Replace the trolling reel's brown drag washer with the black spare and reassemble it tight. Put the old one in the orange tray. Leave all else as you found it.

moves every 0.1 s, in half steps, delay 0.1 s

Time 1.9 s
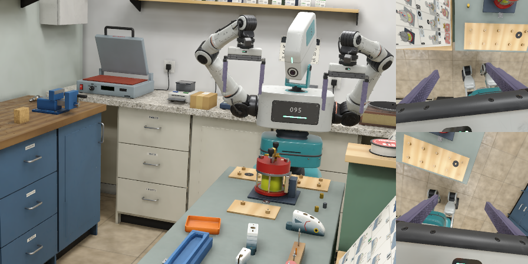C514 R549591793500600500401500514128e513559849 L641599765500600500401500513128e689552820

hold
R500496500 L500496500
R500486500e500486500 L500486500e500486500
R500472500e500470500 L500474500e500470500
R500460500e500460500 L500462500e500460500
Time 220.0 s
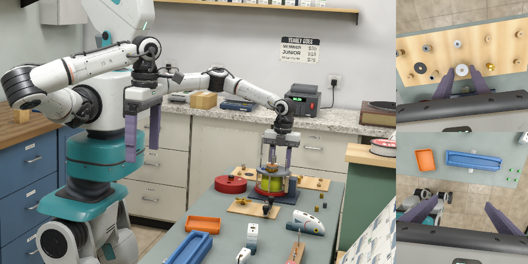C514 R471601591500600500468500405128e406557563 L585662748500600500595500470043e522578787

L500456500e496476502
L499444497
L496424488
L492412476
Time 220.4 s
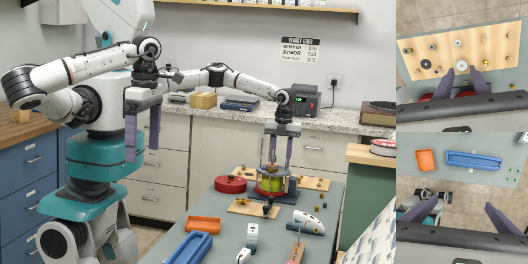C514 R471601591500600500468500405128e406557563 L585650748500600500595500470043e522574788

L487404458
L480406439
L474418420
L470434408
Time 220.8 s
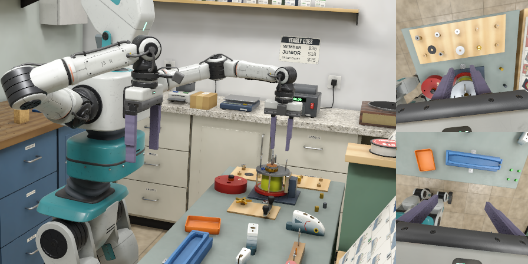C514 R471601591500600500468500405128e406557563 L581629737501600500595499470043e522566785

L470450401e514464442
L469464398
L470482408
L476496424
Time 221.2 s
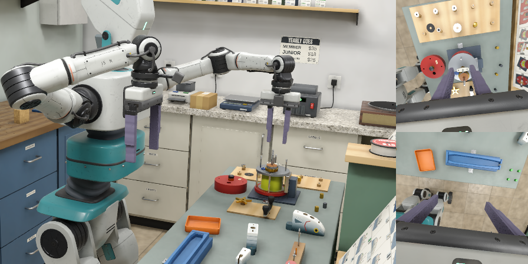C514 R471601591500600500468500405128e406557563 L574619715500600500595500470043e525559773

L483508446
L489520466
L494536484
L501548496
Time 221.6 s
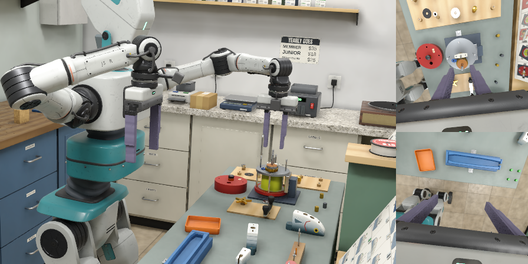C514 R471601591500600500468500405128e406557563 L571622704500600500595500470043e527559765

L502552501
L500548500
L500536500
L499524502
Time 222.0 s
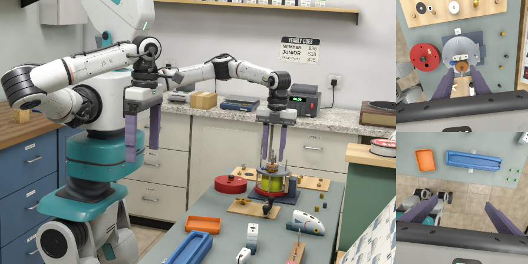C514 R471601591500600500468500405128e406557563 L571633704500600500595500470043e528563766

L500518500
L500516500
hold
hold
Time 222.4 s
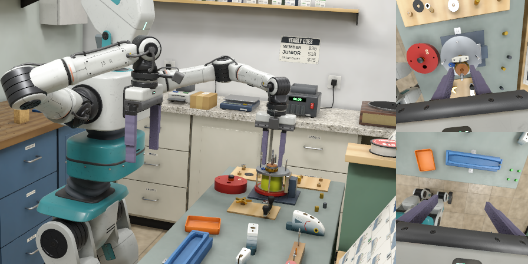C514 R471601591500600500468500405128e406557563 L571636704500600500595500470043e528565766

L502500501
hold
L500500500
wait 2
L500500500500500500497
L500500500500500500496
hold
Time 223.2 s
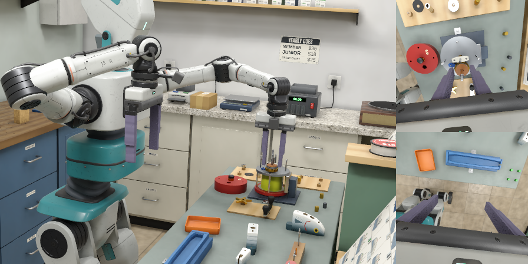C514 R471601591500600500468500405128e406557563 L571637704500600500595500470043e529565766

L500500500500500500497
hold
L500500500500500500497
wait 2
L500500500500500500496
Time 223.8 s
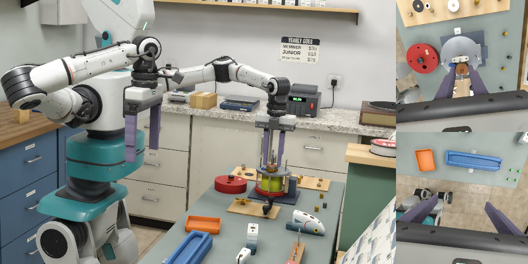C514 R471601591500600500468500405128e406557563 L571637704500600500595500470035e529565766

L500500500500500500509
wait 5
L500496500
L500492500
L500486500
L500480500
L500474500
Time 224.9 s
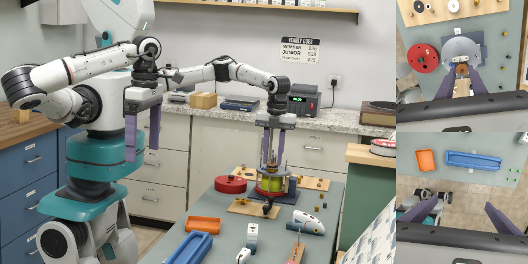C514 R471601591500600500468500405128e406557563 L571635704500600500595500470035e528565766

L500472500
L500476500e496482495
L500482500
L500490500
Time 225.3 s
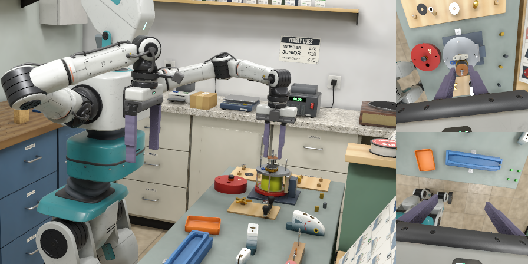C514 R471601591500600500468500405128e406557563 L571630704500600500595500470035e528562766

hold
hold
L500508500
L500516500
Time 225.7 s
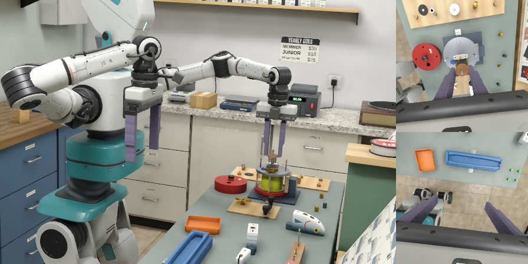C514 R471601591500600500468500405128e406557563 L571628704500600500595500470035e527561766

L500524500
L500528500
L500526500
L500522500
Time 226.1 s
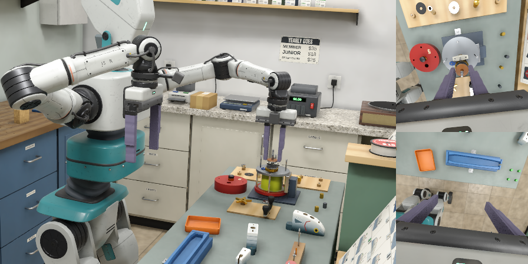C514 R471601591500600500468500405128e406557563 L571633704500600500595500470035e528563766

L500518500
L500514500
L500506500500496500500
L500504500500492500500
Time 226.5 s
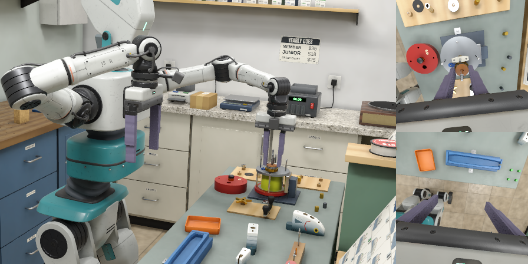C514 R471601591500600500468500405128e406557563 L571637704500600500595500470035e528565766

L500504500500486500500
L500504500500478500500
L500504500500472500500
L500504500502470501500
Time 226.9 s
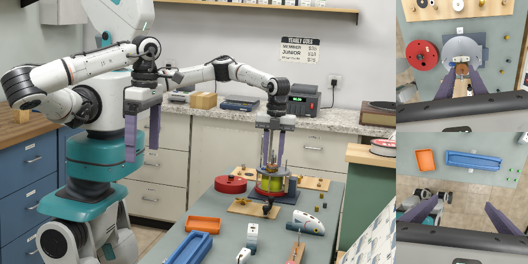C514 R471601591500600500468500405128e406557563 L571637704500600500598500481035e528565766

L500504500502468501500
L500502500500470500500
L499498502500482500500
L499492502500496500500
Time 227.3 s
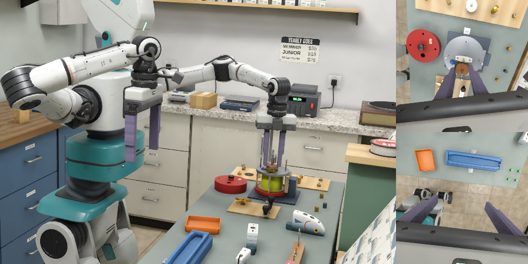C514 R471601591500600500468500405128e406557563 L571637704500600500600500504035e528564765

L500484500500512500500
L501478498500526500500
L500474500500530500500
L500470500500532500500
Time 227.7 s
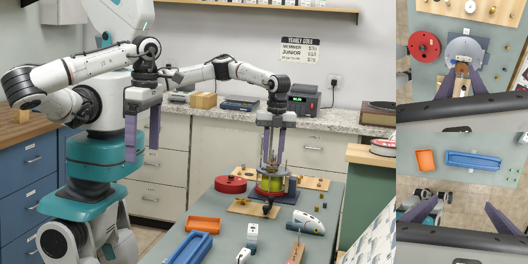C514 R471601591500600500468500405128e406557563 L571634704500600500600500496035e528563766

L500474500500532500500
L500484500500528500500
L500492500500518500500
hold
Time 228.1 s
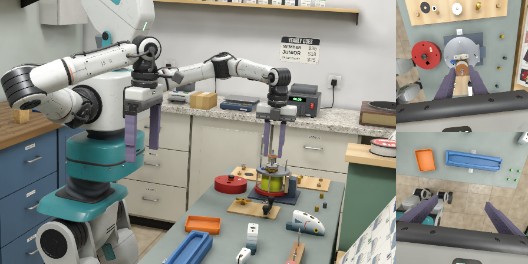C514 R471601591500600500468500405128e406557563 L571629704500600500596500473035e528562766

hold
hold
L500488500
L500474500
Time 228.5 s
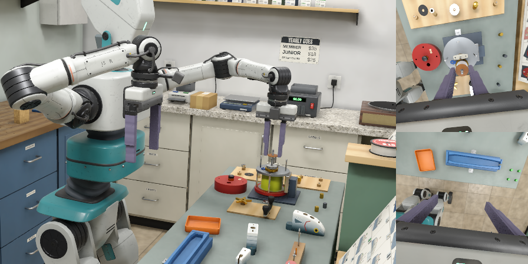C514 R471601591500600500468500405128e406557563 L571628704500600500595500470035e528562766

L501462498
L498458496e494476491
L489466488
L479476474
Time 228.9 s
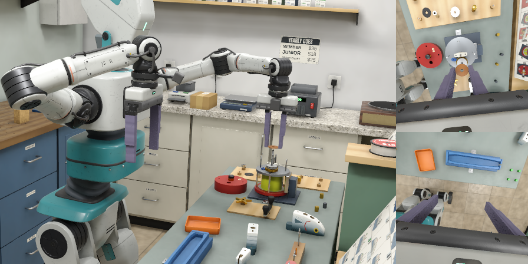C514 R471601591500600500468500405128e406557563 L570620703500600500595500470035e527558765

L467486456
L454494439
L443502424
L433508413
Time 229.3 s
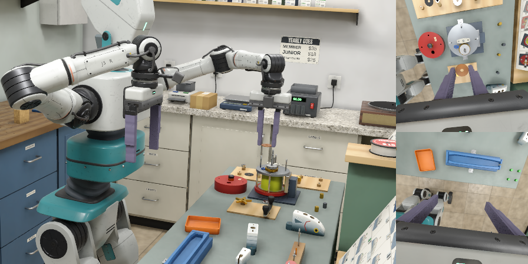C514 R471601591500600500468500405128e406557563 L562617692500600500595500470035e527556760

L430514410499500502500
L431516409e497492436
L431520409
L430522410
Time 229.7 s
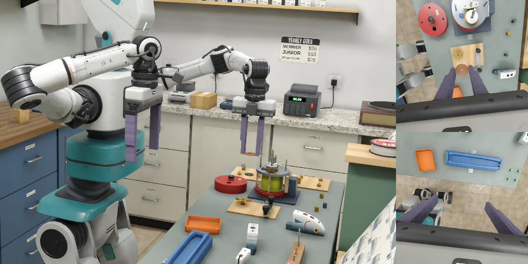C514 R471601591500600500468500405128e406557563 L547620672500600501595500470035e527554746

L432526411
L433528410
L432534411
L433536413
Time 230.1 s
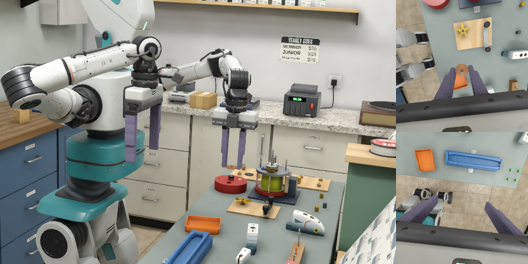C514 R471601591500600500468500405128e406557563 L531626652500600501595501470035e524556729

L439538419
L445542427
L455542441
L468540457
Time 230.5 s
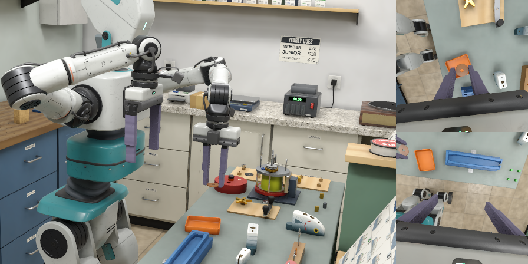C514 R471601591500600500468500405128e406557563 L518635635500600501595501470035e518561711

L482532476
L491524489
L498514496
hold
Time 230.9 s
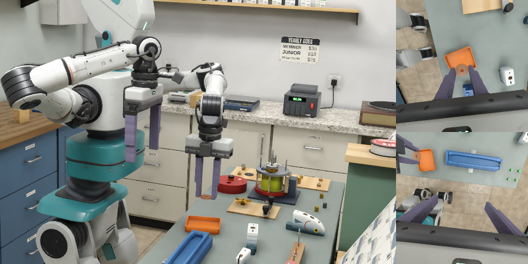C514 R471601591500600500468500405128e406557563 L514642630500600500595500470035e515565705

hold
hold
L499510502500492500500
L498522503500482500500e500500500
L495532504500474500500
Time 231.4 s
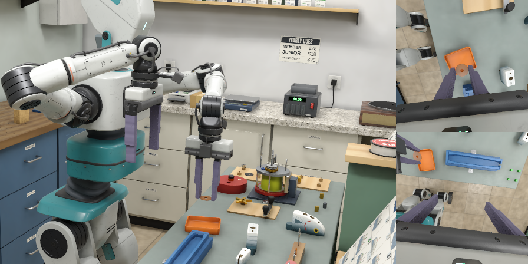C514 R471601591500600500468500405128e406557563 L514643630500600500596500473035e515566705

L495538504500470500500
L498540503500480500500
L499540502500492500500
L498544499
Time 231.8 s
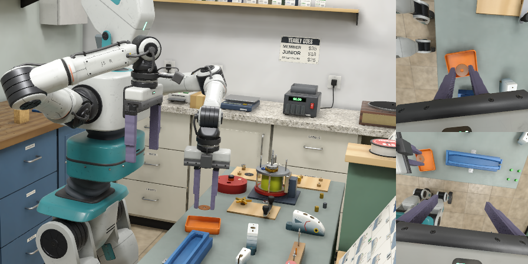C514 R471601591500600500468500405128e406557563 L514651631500600500600500491035e516568704

L500544500
L500538500
L500530500
L500524500
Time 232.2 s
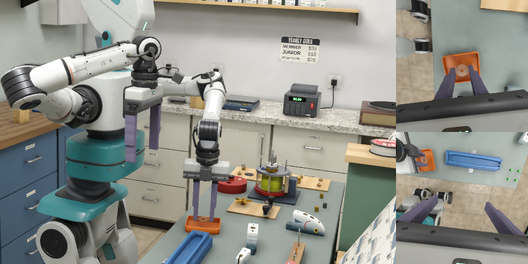C514 R471601591500600500468500405128e406557563 L513660631500600500600500492035e516573703

L500518500500500500510
L500510500500500500507
hold
hold
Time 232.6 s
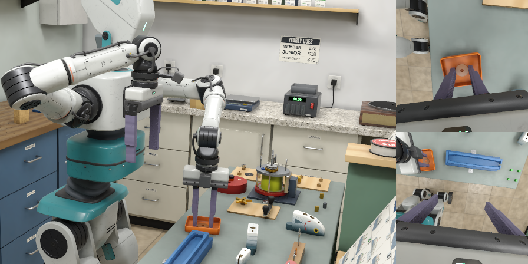C514 R471601591500600500468500405128e406557563 L513664631500600500600500492035e516575703

L500500500
hold
hold
hold
L500488500
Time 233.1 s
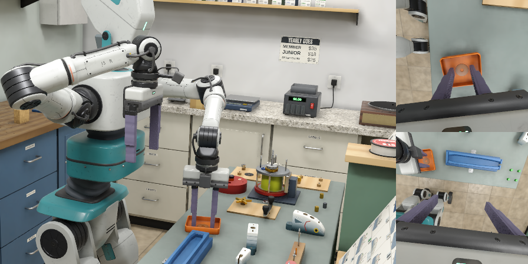C514 R471601591500600500468500405128e406557563 L513664631500600500600500492042e516575703

L502472501
L502456504
L504448512500502500500
L511444534500508500500
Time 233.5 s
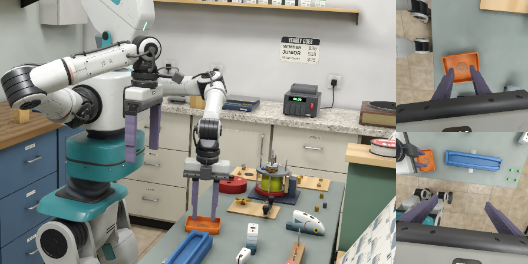C514 R471601591500600500468500405128e406557563 L514657632500600500600500492042e516572704

L520446557500516500500
L530454582500524500500
L533462599502532501500
L536470608502534501500
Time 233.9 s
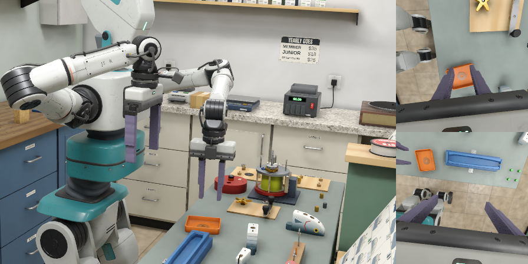C514 R471601591500600500468500405128e406557563 L519646646501600499597499477042e522563717

L537478611502534501500e525480608
L537484611502536501500e518488610
L539488612502536501500e511496610
L540492613502534501500e503500608
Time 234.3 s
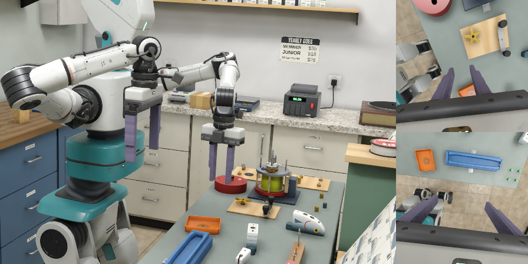C514 R471601591500600500468500405128e405557563 L527641670500600499588499452042e528559742

L539496615503534502500
L537498614502536501500
L539502612503536499500
L539504612503534499500
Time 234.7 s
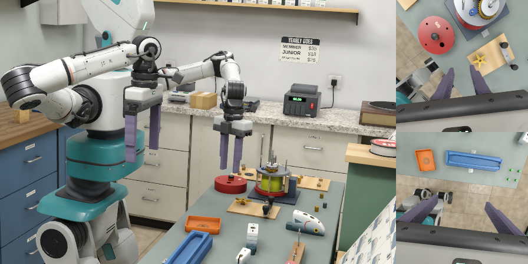C514 R471601591500600500468500405128e405557563 L535640696500600499571499430042e527561767

L539504612502534501500e466518595
L539506612502534501500e460518589
L539508612503536499500e458518578
L539512612503536499500
